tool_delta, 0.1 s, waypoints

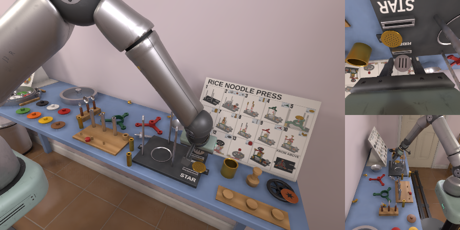R 137 435 485, 21 85 49, -92 0 39, 49. Base. Camera 490, 5 51 86, 100 -9 0

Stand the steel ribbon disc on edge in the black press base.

R504500507499499499490
